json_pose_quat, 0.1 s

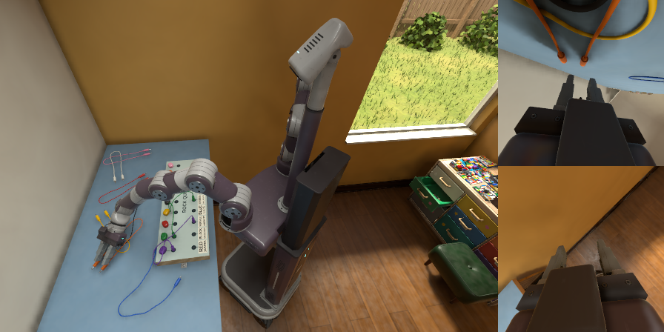R 235 -516 260, 26 -48 -84, -95 -28 -13, 60. L 395 613 54, -24 78 -58, -95 -30 0, 28. Base. Camera -296 585 1043, 44 -56 -70, -76 -65 5
{"right": {"position": [0.235, -0.516, 0.260], "rotation": [0.116, 0.755, -0.590, 0.261], "gripper": 0.060}, "left": {"position": [0.395, 0.613, 0.054], "rotation": [0.271, -0.716, 0.526, 0.370], "gripper": 0.028}, "base": [0.000, 0.000, 0.000]}

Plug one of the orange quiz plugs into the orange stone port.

{"left": {"position": [0.393, 0.613, 0.031], "rotation": [0.266, -0.722, 0.517, 0.374]}}
